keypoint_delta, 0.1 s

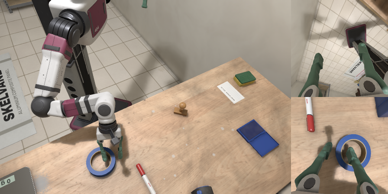R -95 772 277, 9 85 -52, -98 0 -18, 42. L 34 585 1085, 0 100 0, -25 0 -97, 100. Camera 1693, 3 81 59, 100 -4 0

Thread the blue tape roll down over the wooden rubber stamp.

R499513498501499499501500499 L500500500
